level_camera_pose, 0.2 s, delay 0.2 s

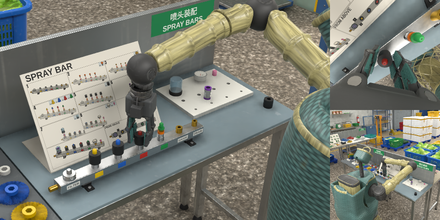R -33 961 1362, 0 100 1, 96 0 -29, 38. Base. Camera 1050, 2 54 84, 100 -4 0
R492740590500600501596500471038 B500500500

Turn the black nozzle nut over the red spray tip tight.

R492740590499600501598501478041
